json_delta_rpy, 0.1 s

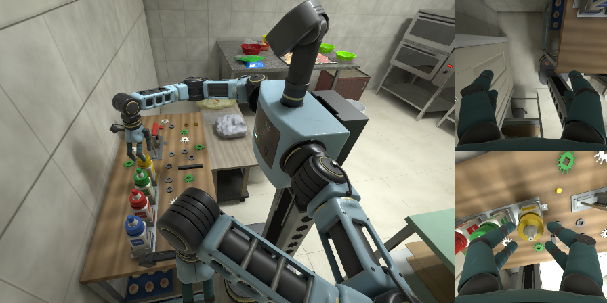R 553 -179 1043, 0 0 -100, -23 -97 0, 47, tips 19 -32 131, 19 32 131, -19 31 131, -19 -32 131. L 362 341 1140, 0 0 -100, 0 -100 0, 112, tips 19 66 131, 19 -66 131, -19 -66 131, -19 66 131. Base. Camera 350 501 1628, -17 -73 -66, -98 18 5

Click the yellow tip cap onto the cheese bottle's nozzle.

{"right": {"position": {"x": 0.9, "y": -4.7, "z": 12.8}, "rotation": {"roll": 0.0, "pitch": 0.0, "yaw": 4.0}}}
